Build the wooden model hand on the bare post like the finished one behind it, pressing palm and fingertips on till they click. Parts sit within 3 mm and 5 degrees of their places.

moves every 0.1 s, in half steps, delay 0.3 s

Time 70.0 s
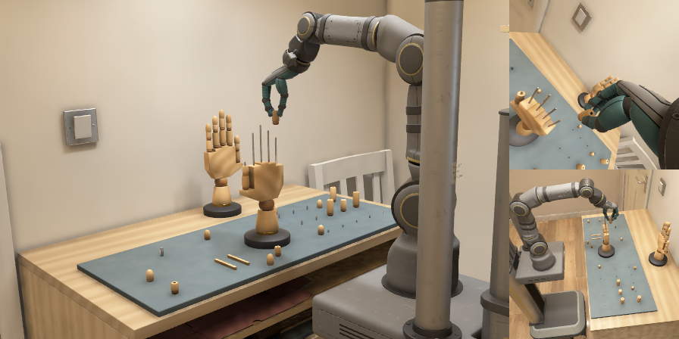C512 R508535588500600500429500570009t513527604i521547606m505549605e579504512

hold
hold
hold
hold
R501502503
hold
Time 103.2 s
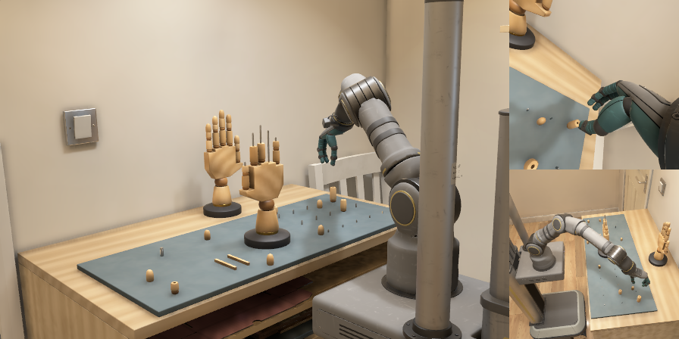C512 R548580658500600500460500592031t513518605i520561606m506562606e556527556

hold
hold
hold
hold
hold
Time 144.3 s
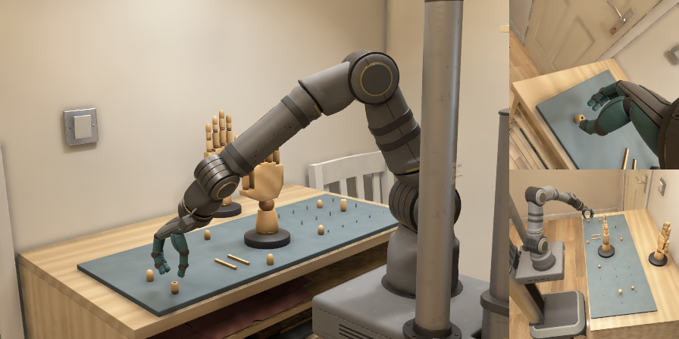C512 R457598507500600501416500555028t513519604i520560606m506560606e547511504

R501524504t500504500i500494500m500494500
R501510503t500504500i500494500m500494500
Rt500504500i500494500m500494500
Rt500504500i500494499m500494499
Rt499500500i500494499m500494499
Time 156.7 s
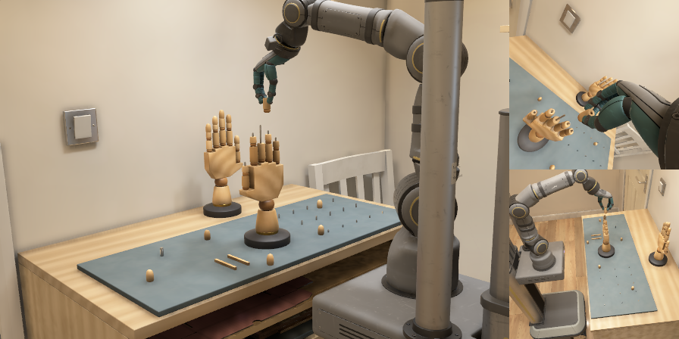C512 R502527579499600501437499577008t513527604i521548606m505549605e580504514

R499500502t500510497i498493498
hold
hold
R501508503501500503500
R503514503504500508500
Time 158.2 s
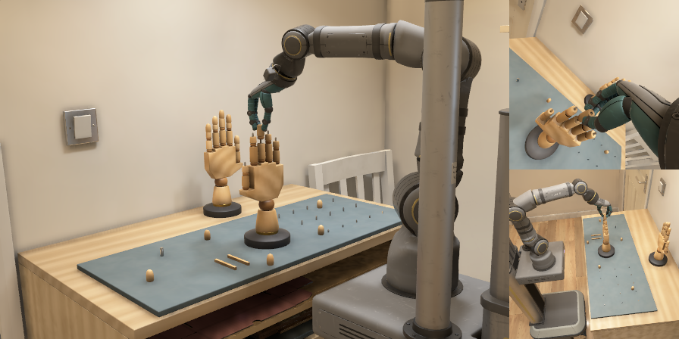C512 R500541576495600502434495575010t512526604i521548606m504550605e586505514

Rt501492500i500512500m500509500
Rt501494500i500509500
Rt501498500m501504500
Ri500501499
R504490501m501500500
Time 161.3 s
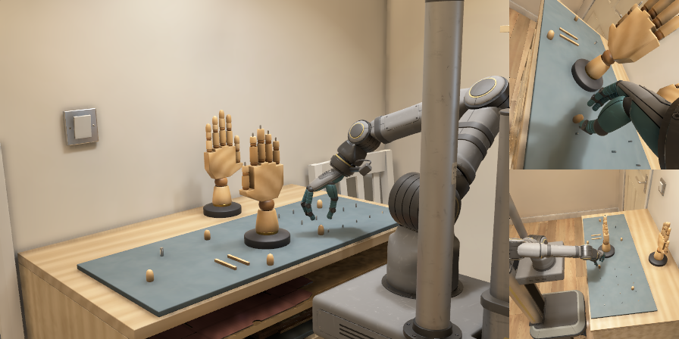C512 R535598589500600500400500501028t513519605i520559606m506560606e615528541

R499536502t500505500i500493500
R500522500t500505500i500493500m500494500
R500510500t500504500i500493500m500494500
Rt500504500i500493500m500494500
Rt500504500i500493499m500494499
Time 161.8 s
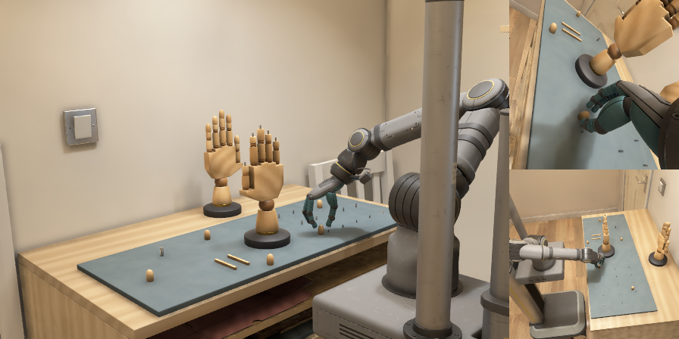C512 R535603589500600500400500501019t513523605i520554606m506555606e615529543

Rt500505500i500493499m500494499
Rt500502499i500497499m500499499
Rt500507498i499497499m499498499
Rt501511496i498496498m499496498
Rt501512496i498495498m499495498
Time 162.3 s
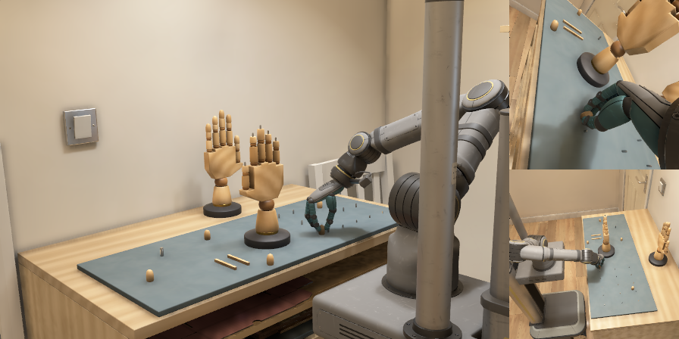C512 R535605589500600500400500501008t513526605i521546606m506548606e615530543

Rt501512497i498494498m500494498
Rt501511497i499493498
R499496502
R499474502500502500500
R499444502500506500500
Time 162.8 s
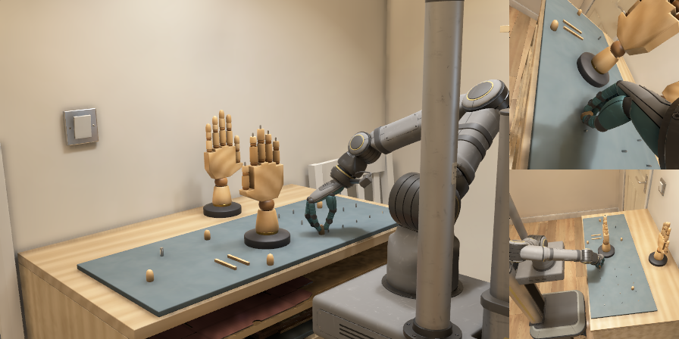C512 R535605589500600500400500501006t513528604i520545606m505548605e615530543

R496410499500510500500
R494388498500512500500
R489376496500512500500
R485374495500512500500
R478374490500514500500e482470465
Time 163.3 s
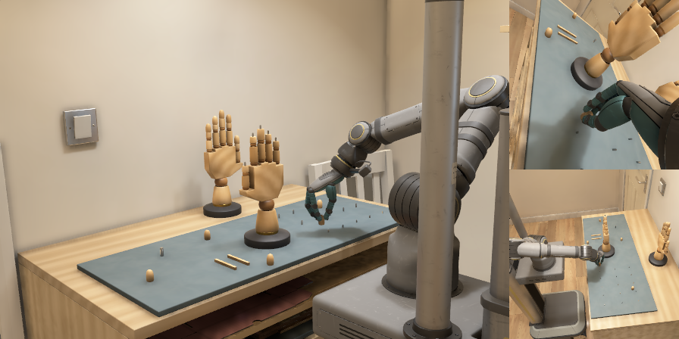C512 R535593589500600500400500505005t513528604i521544606m506548606e615525537

R473374487497516501500
R467376485497516501500
R463378483497516501500
R457380483500516500500i498495498m499493497
R454382480500516500500
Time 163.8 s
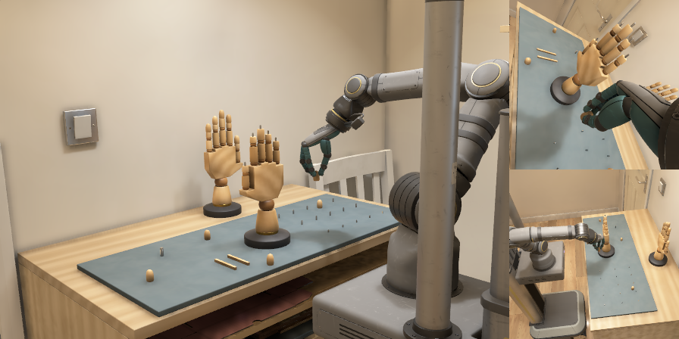C512 R531568587500600501401500515005t513528604i521544606m506548606e611519530

R446388478500516500500
R436398472499518502500
R417422464499518502500e437474487
R401446454499518502500e433476486
R390474450500516500500e430478483
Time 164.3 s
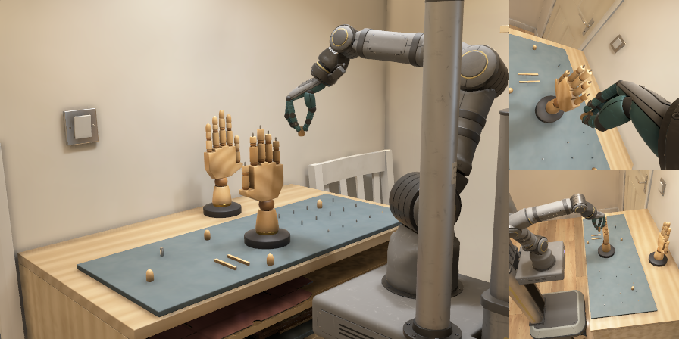C512 R521540583500600500404500528005t513528604i520543606m505548606e601511525

R390498450500516500500e429482480
R408530459499516502500
R432558471499516502500
R465582486499514502500
R485592495500512500500
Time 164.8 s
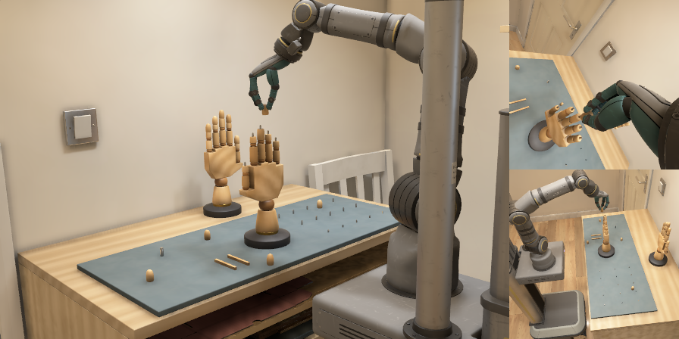C512 R500529573500600500409500541005t513528604i520543605m505548606e585506521

R498586499499508502500
R502570501499506502500
R501542503
R501518503500502500500
hold
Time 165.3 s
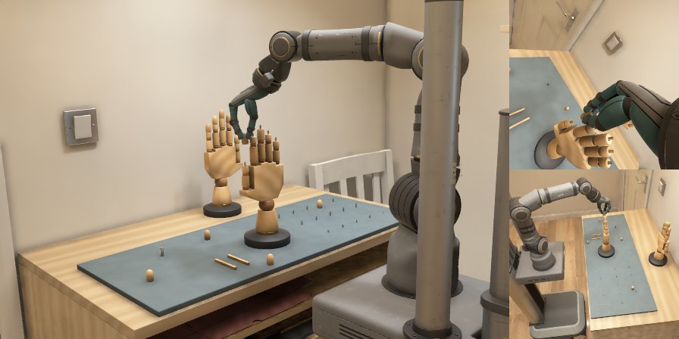C512 R490548568499600499414499550005t513528604i520543605m505548606e583505519

hold
hold
R499508502501500503500
R497516501503500505500
R497520501503500505500
R500516500
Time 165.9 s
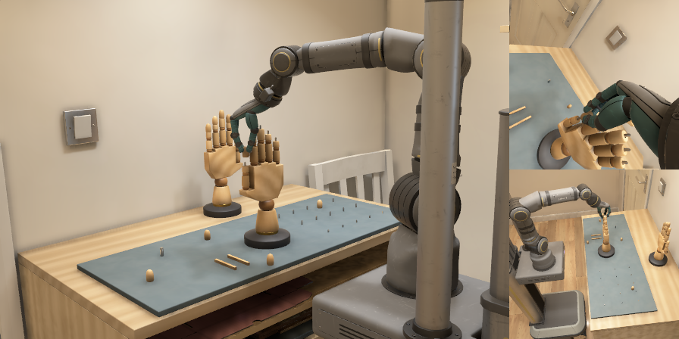C512 R491551568499600499414499551005t513528604i520543605m505548606e583505519

R500512500
Rt502511496m500493496
hold
R501502503500500500500
hold
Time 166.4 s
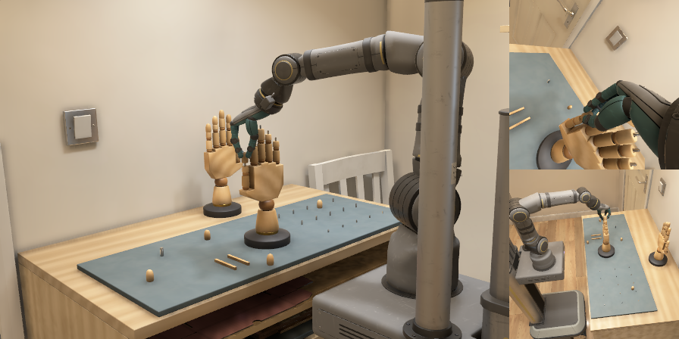C512 R490555568496600501414496551004t513528604i520543605m505548606e584505519

Rt501513496i498495498m500492496
R499504502t502517493i497492496m500489494
R501508503t502518493
R501512503t502519493i498491496
R501516503i498492497
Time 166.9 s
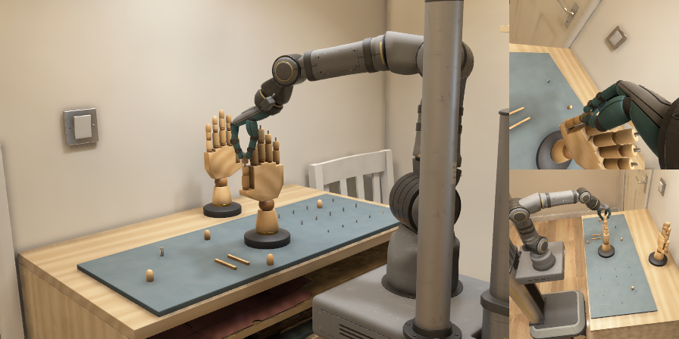C512 R490555568496600501414496551004t513529604i520543606m505548605e585505519

R499518502
R499516502
R501512503
hold
R501508503
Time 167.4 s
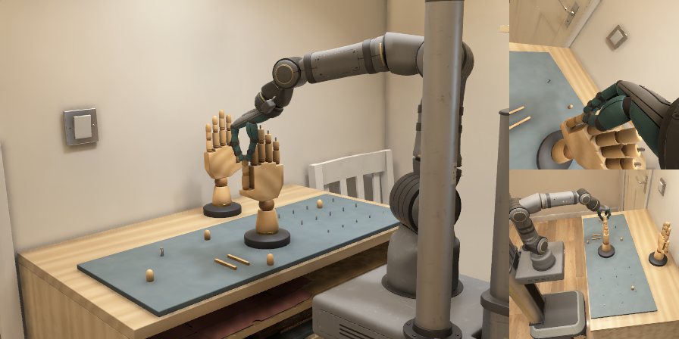C512 R490557568496600501414496551003t513529604i520542605m507548605e584505519

R501504503
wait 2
R501500503t502516494i498495498m498489495
R501496503t501514495i499496498m498490495
R501494503t501512497i499497499m498490496
Rt501510497m498491496
Rt501509497i499497499
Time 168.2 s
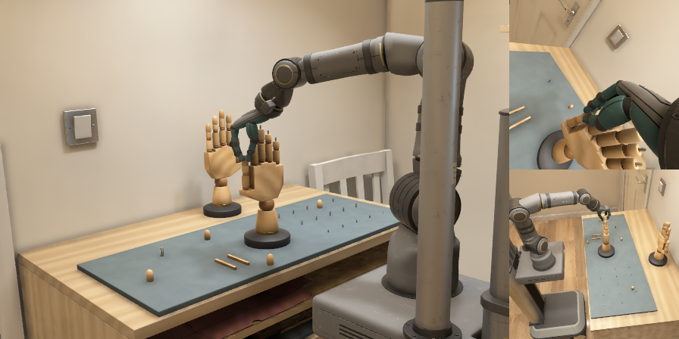C512 R490557568496600501414496551003t513530604i520542605m507549606e584505519

Ri499497499
Rt500508497
Rt500506498i499498499m500493496
R501500504t500502500i500499500m500498499
Rt500499500i500501500m500501500
Rt500499500i500501500m500502500
R499494502500502500500t500498500i500502500m500502500
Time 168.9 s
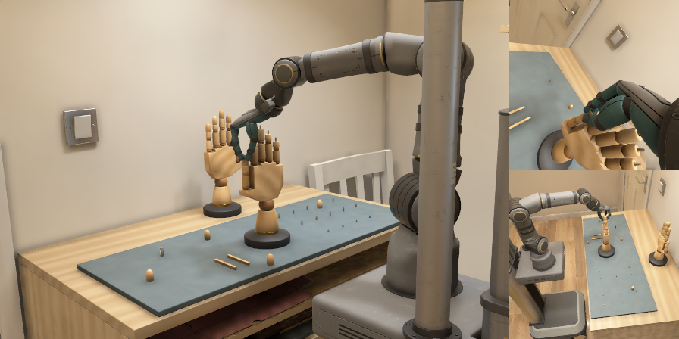C512 R490556568496600501414496551004t514529604i520543605m505549606e584505519

R499472502500508500500t500498500i500503500m500503500
R499442502500518500500t499494500i501509500m500506500
R500410500498528499500t499490500i500516500m500509500
R499390504498536499500t499493500i500513500
R483394513498540499500
R465416524498544499500i499502500
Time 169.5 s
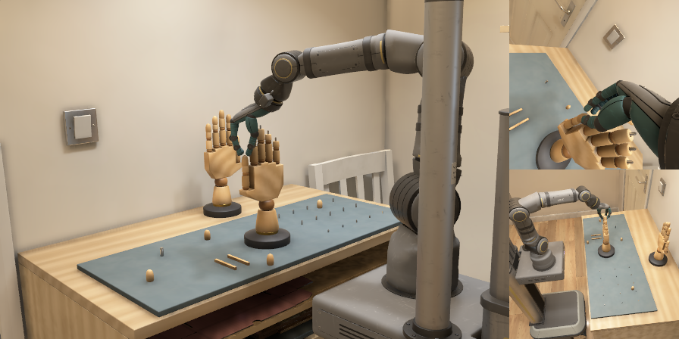C512 R490552568496600501417496555011t514526604i521547606m505553606e584505518

R446462535499544497500m500500499
R439506538501544498500
R446552537500544500500
R459582528500544500500
R471600522500544500500
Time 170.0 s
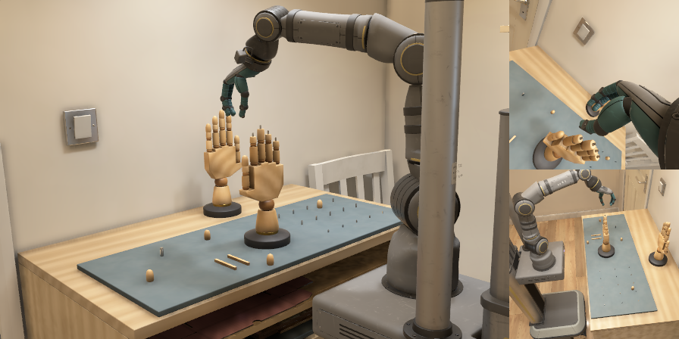C512 R484532573497600501441498581028t513519604i520560606m505560605e566505515

R474606521500544500500e437518485
R475606519500544500500
R473606518500544500500
R473606518498544499500
R474606521498544499500
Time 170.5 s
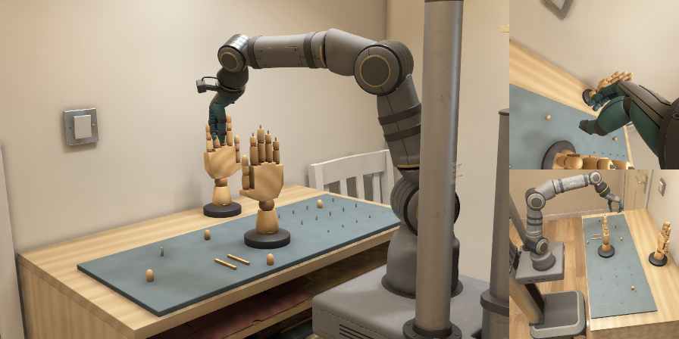C512 R476549578498600501469498595028t513519604i520560606m505560605e555508514

R475606519498544499500
R475606519500544500500
R478606516500542500500
R483602513500540500500
R490588509498532499500
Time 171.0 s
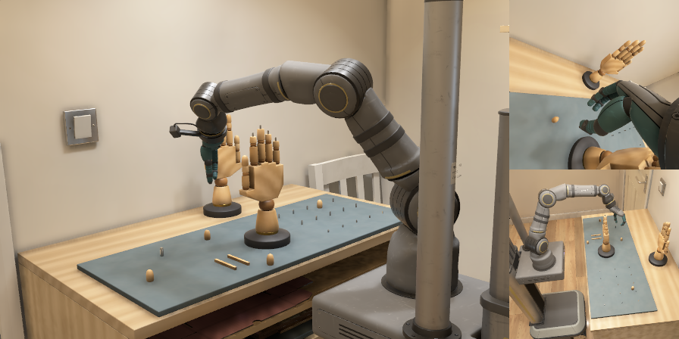C512 R469573582500600501504499600028t513519604i520560606m505560605e536517512

R496570505498524499500
R499542502500514500500
hold
hold
hold
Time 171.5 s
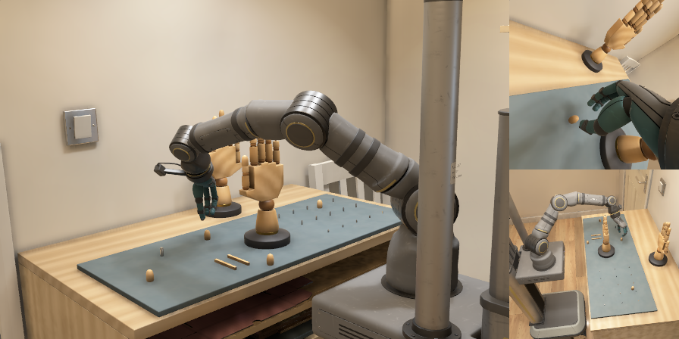C512 R466595585500600500532500595028t513519604i520560606m505560605e522531514

hold
hold
hold
hold
R503498503
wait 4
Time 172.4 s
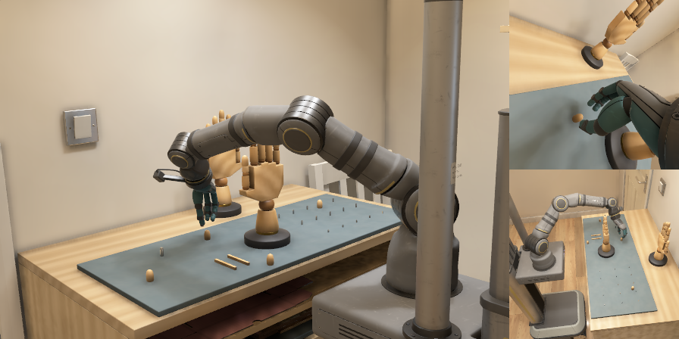C512 R466597585500600500535499594028t513519604i520560606m505560605e521532514

R502516501
R501532503t500503500i500496500m500498500
R501540503t500505500i500494500m500495500
R499536502i500494500
R500524500t500505500i500494500m500495500
Rt500504500i500494500m500495500
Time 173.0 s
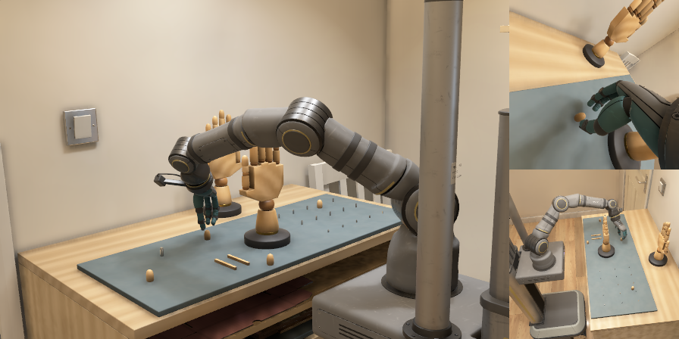C512 R466601585500600500535499594026t513520604i520558606m505559605e521533514

Rt500504500i500494499m500495500
Rt500504500i500493499m500495500
R501498503t500504500i500494500m500495500
Rt499500500i500501500m500495500
Ri500501500m500497500
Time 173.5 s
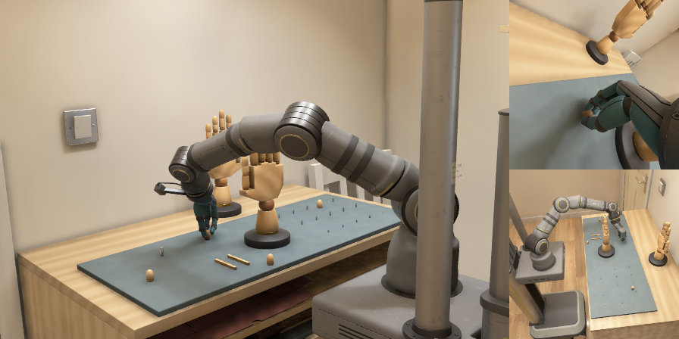C512 R466605585500600500535499594011t513526605i520549605m505551605e519535514

Rt500506498i499497498m500499499
Rt501511497i499494498m500498498
Rt501508498i499496499m500499499
hold
R502494501t501508498i499495499m500496498
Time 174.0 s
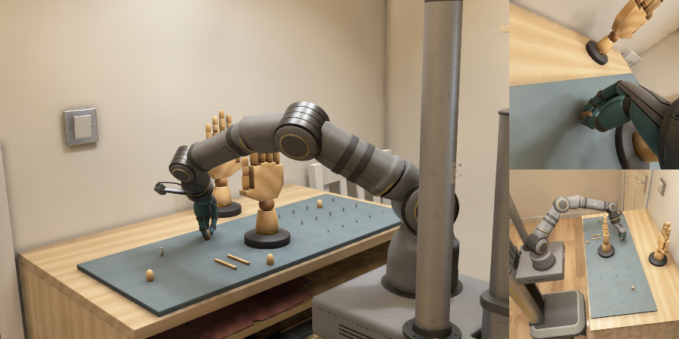C512 R466605585500600500535499594007t513527604i520546605m505548605e519535515

R504472501500496500500
R506444502500490500500
R512412502500484500500
R518390502500480500500t501509497m499496498
R527380501500474500500
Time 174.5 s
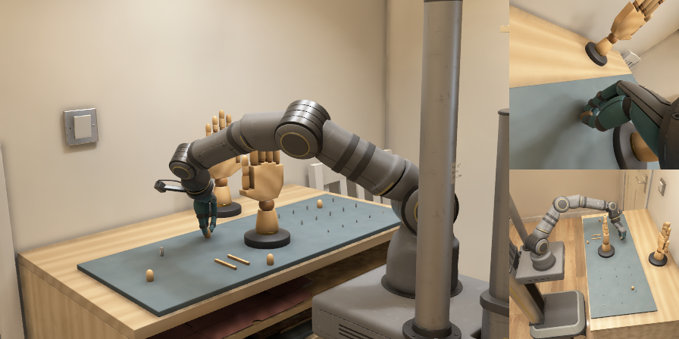C512 R466601585500600501533499595006t513528604i520546606m506548605e521533514

R536378499500470500500t502510497i499495498
R544380500500468500500m500495498
R551382500500468500500t502510497i499495498
R552384501500468500500m500494498
R552384503498466499500i498495498
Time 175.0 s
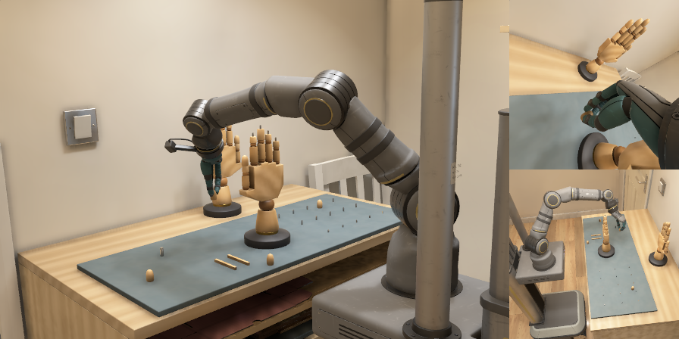C512 R471577585500600501515499599005t513529604i520545605m505548605e531521513

R550384502498466499500
R554386501500468500500
R565396501500466500500
R582412500500464500500
R601446500500464500500
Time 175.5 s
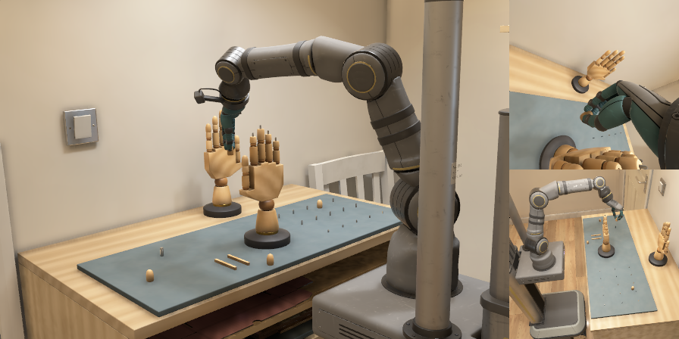C512 R482550585500600500489500599005t513529604i520545605m505548606e551509514

R609480501500468500500
R590510501500476500500
R559526501500484500500
R525524500
R508512501
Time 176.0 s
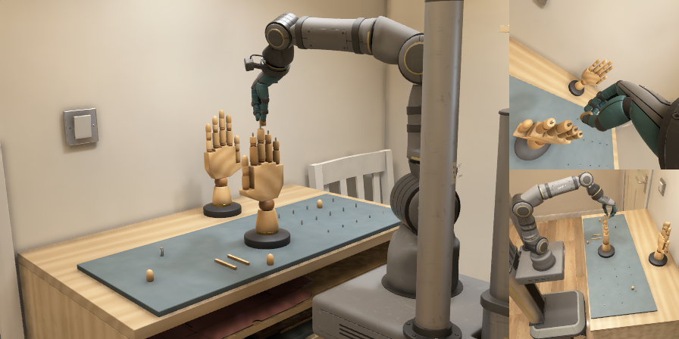C512 R503536584499600501463499593005t513529604i520545605m505548606e576504516

hold
hold
R499506502505500504500
R500510500510500508500t500510497m500494497e528506503
R501512498514500509500
R501512498512500508500
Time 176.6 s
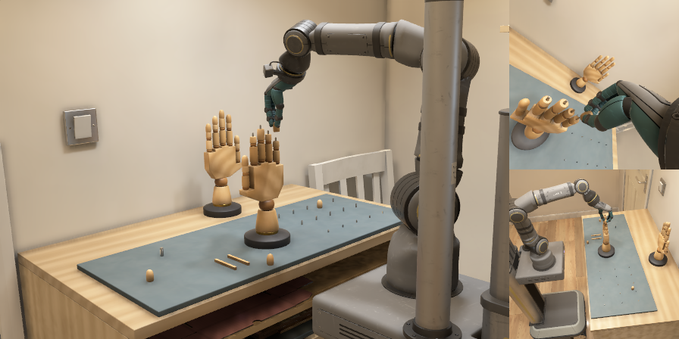C512 R508540584499600501458499591005t513529604i520545605m505548606e586505517

R500514500
R499514502503500503500
R499510502
hold
hold
